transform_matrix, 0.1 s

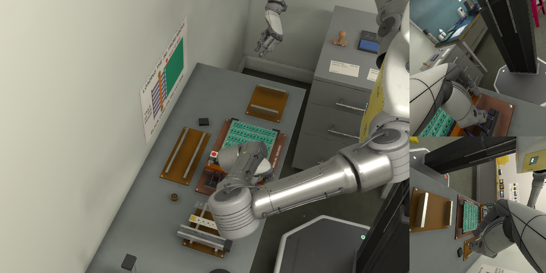R 512 -425 212, 48 43 -76, -67 74 -1, 3, tips 16 37 135, 17 65 136, 7 47 80, -11 43 71. L 389 80 69, -1 0 -100, 68 74 0, 20, tips 14 -26 134, 17 -77 135, 7 -47 80, -11 -43 71. Base. Camera 318 1043 1465, 17 -62 -77, -96 -28 1
right matrix: -0.566 -0.669 0.482 0.512 -0.514 0.743 0.428 -0.425 -0.644 -0.005 -0.765 0.212; gripper: 0.003; thumb: 0.016 0.037 0.135; index: 0.017 0.065 0.136; middle: 0.007 0.047 0.080; ring: -0.011 0.043 0.071
left matrix: -0.737 0.676 -0.007 0.389 0.676 0.737 0.003 0.080 0.007 -0.003 -1.000 0.069; gripper: 0.020; thumb: 0.014 -0.026 0.134; index: 0.017 -0.077 0.135; middle: 0.007 -0.047 0.080; ring: -0.011 -0.043 0.071
base: 0.000 0.000 0.000

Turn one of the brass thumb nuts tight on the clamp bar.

right matrix: -0.567 -0.669 0.481 0.513 -0.514 0.744 0.428 -0.426 -0.644 -0.004 -0.765 0.211; middle: 0.006 0.047 0.079; ring: -0.011 0.043 0.070
left matrix: -0.833 0.553 -0.004 0.401 0.553 0.833 0.004 0.078 0.006 0.001 -1.000 0.070; gripper: 0.018; thumb: 0.014 -0.025 0.134; index: 0.016 -0.073 0.135; ring: -0.011 -0.044 0.070
